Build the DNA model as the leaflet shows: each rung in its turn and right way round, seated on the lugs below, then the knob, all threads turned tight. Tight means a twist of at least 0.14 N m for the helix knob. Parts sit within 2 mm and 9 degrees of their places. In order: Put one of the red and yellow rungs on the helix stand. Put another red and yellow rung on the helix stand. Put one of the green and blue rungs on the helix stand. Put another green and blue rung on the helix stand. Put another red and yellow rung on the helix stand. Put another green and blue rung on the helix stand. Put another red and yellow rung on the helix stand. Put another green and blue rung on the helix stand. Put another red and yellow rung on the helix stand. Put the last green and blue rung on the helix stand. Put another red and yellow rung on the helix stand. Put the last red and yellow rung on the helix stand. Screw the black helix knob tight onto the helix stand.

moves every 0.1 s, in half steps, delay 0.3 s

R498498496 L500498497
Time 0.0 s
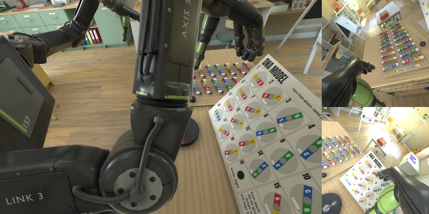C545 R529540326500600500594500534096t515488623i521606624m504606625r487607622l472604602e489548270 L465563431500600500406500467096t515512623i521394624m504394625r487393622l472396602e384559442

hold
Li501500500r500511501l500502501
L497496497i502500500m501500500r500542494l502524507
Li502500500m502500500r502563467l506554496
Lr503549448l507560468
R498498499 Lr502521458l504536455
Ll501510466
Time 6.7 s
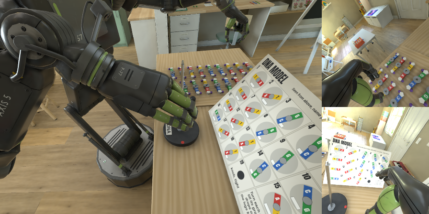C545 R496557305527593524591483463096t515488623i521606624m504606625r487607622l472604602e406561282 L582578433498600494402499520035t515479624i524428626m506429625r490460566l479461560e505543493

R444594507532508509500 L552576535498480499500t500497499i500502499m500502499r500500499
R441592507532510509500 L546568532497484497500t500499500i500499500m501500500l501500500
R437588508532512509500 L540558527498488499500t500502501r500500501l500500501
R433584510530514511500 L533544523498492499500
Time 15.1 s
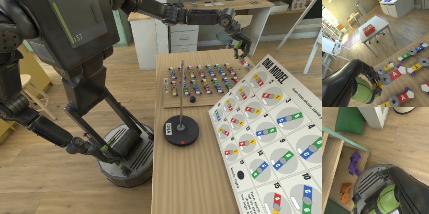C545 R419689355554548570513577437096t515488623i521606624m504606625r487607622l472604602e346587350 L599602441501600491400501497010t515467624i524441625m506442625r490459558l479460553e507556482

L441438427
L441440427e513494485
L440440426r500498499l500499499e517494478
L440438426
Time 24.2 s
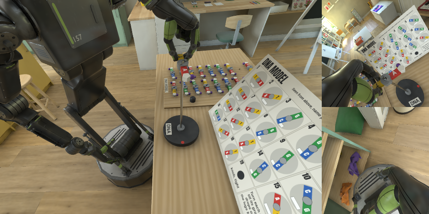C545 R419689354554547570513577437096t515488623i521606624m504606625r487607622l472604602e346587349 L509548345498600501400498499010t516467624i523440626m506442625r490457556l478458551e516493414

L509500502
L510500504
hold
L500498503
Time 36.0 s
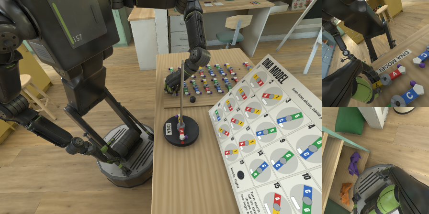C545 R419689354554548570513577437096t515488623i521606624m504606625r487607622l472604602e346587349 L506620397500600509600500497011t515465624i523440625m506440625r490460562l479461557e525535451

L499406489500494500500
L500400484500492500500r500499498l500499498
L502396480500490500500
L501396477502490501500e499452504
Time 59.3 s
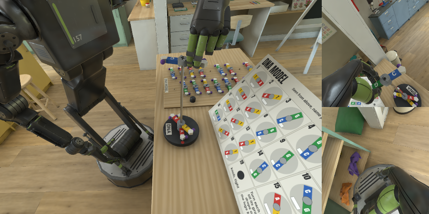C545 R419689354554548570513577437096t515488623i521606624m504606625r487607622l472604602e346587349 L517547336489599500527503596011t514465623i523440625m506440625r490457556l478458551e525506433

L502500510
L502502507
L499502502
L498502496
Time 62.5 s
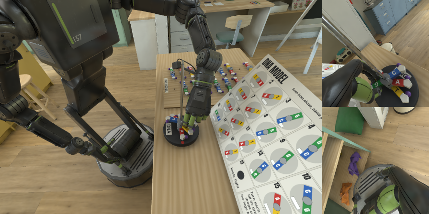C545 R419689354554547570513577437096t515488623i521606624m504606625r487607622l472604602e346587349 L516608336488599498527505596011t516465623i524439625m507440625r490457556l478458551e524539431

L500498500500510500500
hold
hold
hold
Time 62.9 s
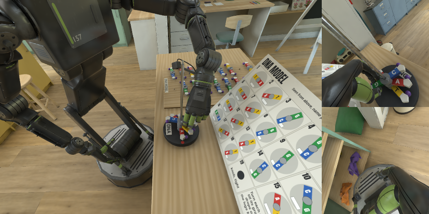C545 R419689354554547570513577437096t515488623i521606624m504606625r487607622l472604602e346587349 L516608336489599498530505595011t516465623i524439625m507440625r490457556l478458551e524539431

Lt500492498i499505499m499505498
Lt501500500i500501500m500501500
Lt500502500i500498500m500498500
Lm500498500
hold
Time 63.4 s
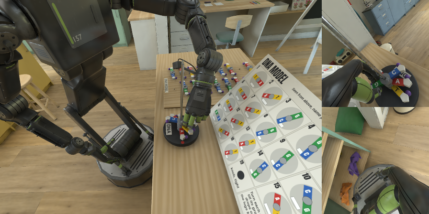C545 R419689354554547570513577437096t515488623i521606624m504606625r487607622l472604602e346587349 L516608336489599499531505595011t516465623i524439625m507440625r490457556l478458551e523540430

Lm500499500
L500488500t499506500i500494500m500494500r500501502l500501501
L503468500t499507500m500494500r500502506l501502505
L511454496500494500500i500496500r500500505l500501504
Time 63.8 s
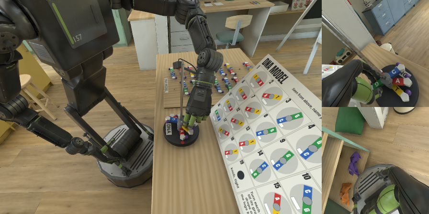C545 R419689354554548570513577437096t515488623i521606624m504606625r487607622l472604602e346587349 L517608336489599499531505595015t516468624i524437625m506438625r490457556l478458551e523540430

L521454494500484500500t500503500m500498500r500501503l501502504
L531460495500476500500r500500502l501502503e507460504
L538462499501468498500t500501501r500500502l501501503e508454509
L536468510501464498500r500500502
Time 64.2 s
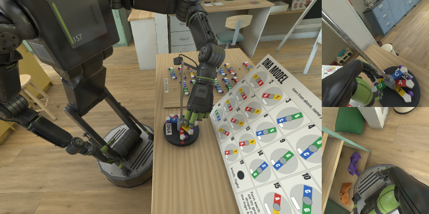C545 R419689354554547570513577437096t515488623i521606624m504606625r487607622l472604602e346587349 L518603336489599498530505595027t515474624i524431625m506432625r490459561l478460555e524537431

L524480527500462500500r500500502
L515490540500462500500r500500502l500500501
L510498549500462500500l500500501
L507502556500462500500r500501501
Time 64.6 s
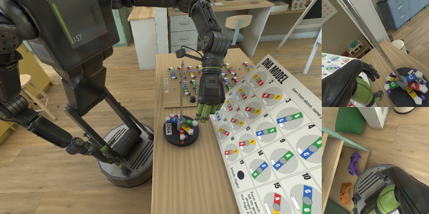C545 R419689354554548570513577437096t515488623i521606624m504606625r487607622l472604602e346587349 L526595336490599497508504600029t515475624i524431625m506431625r490459563l479461558e526528433

L504504562502464501500r500501501
L502506565502464501500
L503508566502462501500e495502557
L503508566500462500500
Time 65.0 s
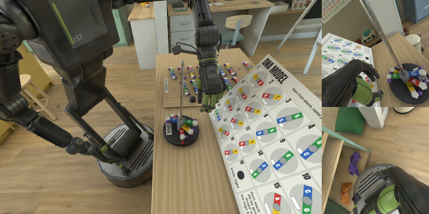C545 R419689354554548570513577437096t515488623i521606624m504606625r487607622l472604602e346587349 L529595346491599494480504598029t515475625i524431625m506431625r490459565l478461559e527521443

L504508565500462500500
L503508564503462500500
L504506562503462500500
L503506561500462500500
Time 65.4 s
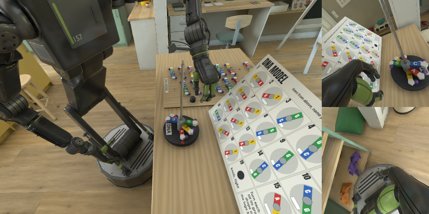C545 R419689354554548570513577437096t515488623i521606624m504606625r487607622l472604602e346587349 L530596360493599493454503589029t515475625i524431625m506431625r490460566l478461559e526521456

L503508561502464501500
L503508561502464501500
L504508559502462501500
L503508561502462501500e485504532
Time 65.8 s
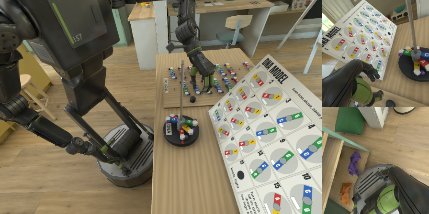C545 R419689354554548570513577437096t515488623i521606624m504606625r487607622l472604602e346587349 L531598373495600491431503572029t515475625i524431625m506431625r490460566l479461559e523526468

L502508558502464501500e486502528
L502508555500464500500e486504525
L502512552502464501500
L503512551502462501500
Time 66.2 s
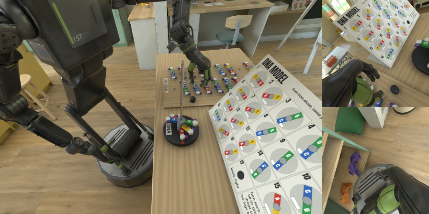C545 R419689354554548570513577437096t515488623i521606624m504606625r487607622l472604602e346587349 L532600388497600491412501547029t515475625i524431625m506431625r490460566l479461559e518528478

L503516551502462501500
L503520551503464500500
L502528552503466500500
L502528547502470501500
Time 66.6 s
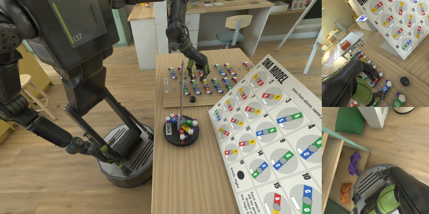C545 R419689354554548570513577437096t515488623i521606624m504606625r487607622l472604602e346587349 L533603399499600490402501521029t515475625i524431625m506431625r490460566l479461559e516530482

L502522531500478500500
L501514517500486500500
hold
hold
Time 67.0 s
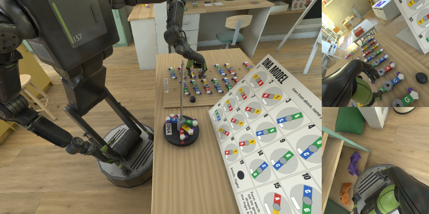C545 R419689354554548570513577437096t515488623i521606624m504606625r487607622l472604602e346587349 L534608409500600491400500499029t515475625i524431625m506431625r490460566l479461559e514532485

hold
hold
hold
L500500494
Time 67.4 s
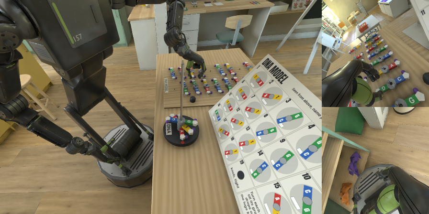C545 R419689354554548570513577437096t515488623i521606624m504606625r487607622l472604602e346587349 L534610411501600491400500493029t515475625i524431625m506431625r490460566l479461559e514533485

hold
hold
L500498497
hold
L498500499
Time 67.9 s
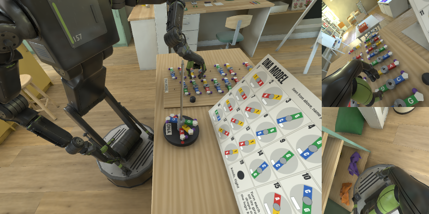C545 R419689354554548570513577437096t515488623i521606624m504606625r487607622l472604602e346587349 L534610411501600491400500493029t515475625i524431625m506431625r490460566l479461559e514533484

L498514499
L498530499
L498536499e506510487
L497532500
L498524499
L500522500
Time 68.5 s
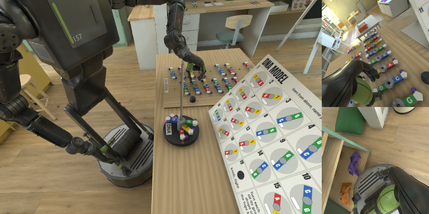C545 R419689354554548570513577437096t515488623i521606624m504606625r487607622l472604602e346587349 L534614411501600491400500493029t515475625i524431625m506431625r490460566l479461559e515535482

L500514500
hold
hold
Lt500490500i500509501m500509501
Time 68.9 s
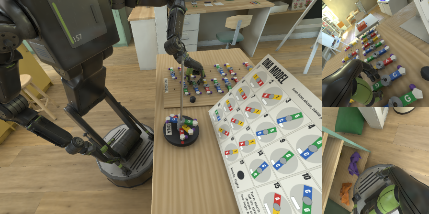C545 R419689354554548570513577437096t515488623i521606624m504606625r487607622l472604602e346587349 L534619411501600491400500493029t515475625i524431625m506431625r490460566l479461559e515537481

Lt500488500i500511501m500511501
L498500499t500495500i499504500m500503500
Lt501489497i499506498m499505498r500500499l500499499
Lt502481493i498509496m499508496r500500497l501500497
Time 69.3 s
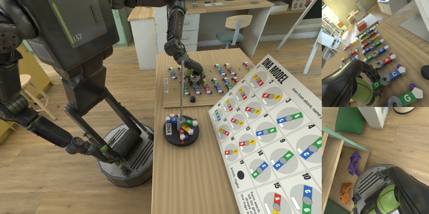C545 R419689354554548570513577437096t515488623i521606624m504606625r487607622l472604602e346587349 L534620411501600491400500493019t515470625i524436626m507436626r490460566l479461559e515537481

Lt502479492i498511496m499510496l501499497
L498494499m500510496r500500497
L498478499i498511496r500500497l501499498
L501456496l500500498
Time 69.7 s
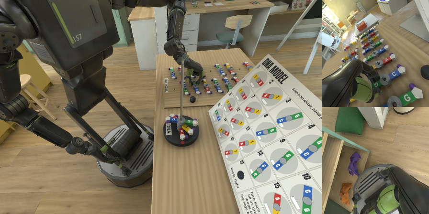C545 R419689354554548570513577437096t515488623i521606624m504606625r487607622l472604602e346587349 L533620411501600491400500493011t515465624i524439625m506439625r490460564l479461557e515537481

L499432492500502500500r500500497l500500498
L496420483500510500500
L494420468500524500500r500499497l500499498e501464508
L492426458502534501500e504464501
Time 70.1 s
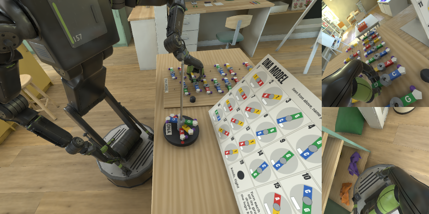C545 R419689354554548570513577437096t515488623i521606624m504606625r487607622l472604602e346587349 L533614410501600491400500493010t515465624i523439625m507439625r490460561l479460554e515536482

L491428452502538501500e504470498
L491428450500538500500r500499499l500499499e504472498
L492426448500538500500e507472492
L492426448500536500500e509470489
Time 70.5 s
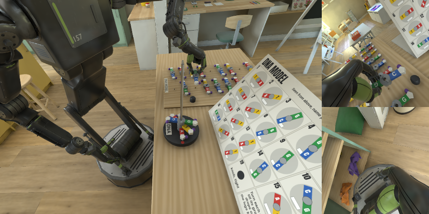C545 R419689354554548570513577437096t515488623i521606624m504606625r487607622l472604602e346587349 L532598403499600492401500512010t515465624i523439625m507439625r490459558l478459552e515528484

L491428450500536500500r499499499l500500499e506468487
L489426448500538500500
L489424445499536502500
L489420443499532502500
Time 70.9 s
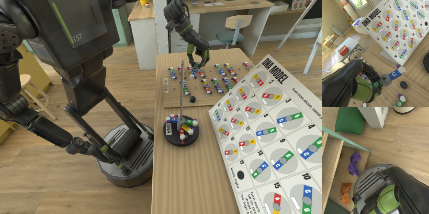C545 R419689354554548570513577437096t515488623i521606624m504606625r487607622l472604602e346587349 L530580392497600493409500542010t515465624i523439625m507439625r490458557l478458551e517521482

L489414440500530500500
L489410437500530500500e515458455
L487410436500530500500e514456451
L486414432498530499500e512458447
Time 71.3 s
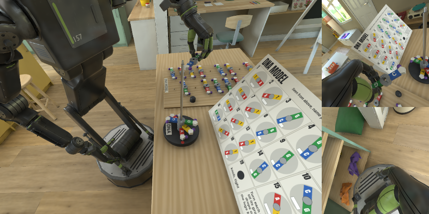C545 R419689354554548570513577437096t515488623i521606624m504606625r487607622l472604602e346587349 L528566381495600493421500561010t515465624i523439625m507439625r489458556l478458551e519516477

L484424425497532500500e513466437
L485438417499532502500e512470428
L484458415500530500500
L483474413500528500500
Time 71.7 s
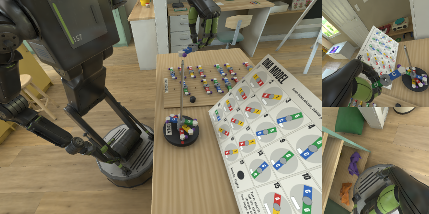C545 R419689354554548570513577437096t515488623i521606624m504606625r487607622l472604602e346587349 L524545365493600495440500580010t515465624i523439625m507439625r489458556l478458551e522505463

L482488415500528500500
L485498420498524499500
L487506436498518499500
L490504457497512500500
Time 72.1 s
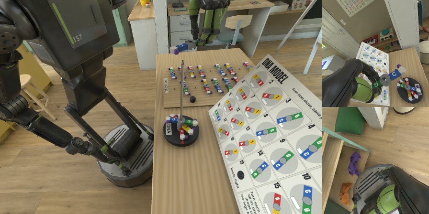C545 R419689354554548570513577437096t515488623i521606624m504606625r487607622l472604602e346587349 L521539349492600497456499590010t515465624i523439625m507439625r489458556l478458551e524502450

L495502482
hold
hold
L500498503500500500500
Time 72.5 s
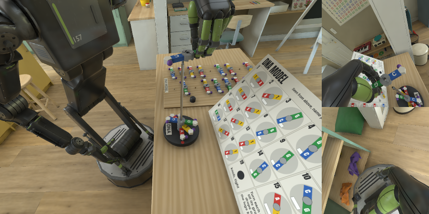C545 R419689354554547570513577437096t515488623i521606624m504606625r487607622l472604602e346587349 L518540336492600497468500595010t515465624i523439625m507439625r489458556l478458551e524503436

hold
hold
hold
Lt501481493i499510497r500499500
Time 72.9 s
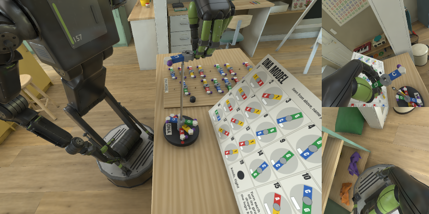C545 R419689354554548570513577437096t515488623i521606624m504606625r487607622l472604602e346587349 L519540336492600497468500595010t515465624i523439625m507439625r489458556l478458551e524503436

L499496504
hold
hold
hold
L497498503
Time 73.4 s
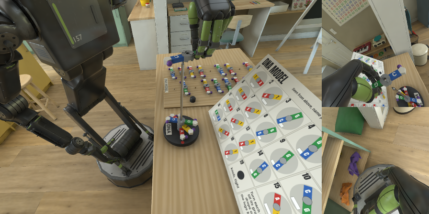C545 R419689354554548570513577437096t515488623i521606624m504606625r487607622l472604602e346587349 L519540336492600497468500595010t515465624i524439626m507439625r490457556l478458551e524503436

L496500507500498500500
L495502509
L494502510498496499500
L494502510e499492513
L495500509499496502500
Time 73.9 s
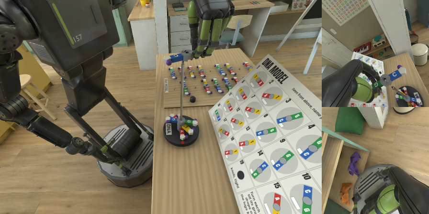C545 R419689354554548570513577437096t515488623i521606624m504606625r487607622l472604602e346587349 L518540337492600497467500594010t514465624i524439626m507439625r490457556l478458551e524503437

L495502509499496502500
L494504510500496500500
L494504510
L495504509500498500500
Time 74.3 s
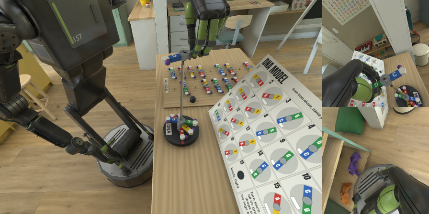C545 R419689354554547570513577437096t515488623i521606624m504606625r487607622l472604602e346586349 L517541339492600496465501594010t514465624i524439626m507439625r490457556l478458551e524502439

L496506507
L499508504
L499510502
L499510502
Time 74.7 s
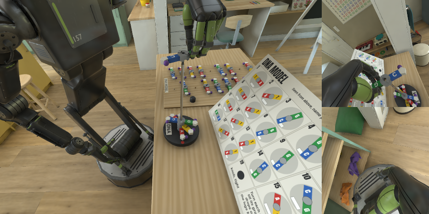C545 R419689354554548570513577437096t515488623i521606624m504606625r487607622l472604602e346587349 L516542341492600496463501593010t514465624i524439626m507439625r490457556l478458551e524503441

L499508502
L502504501
L502502501
L502502501
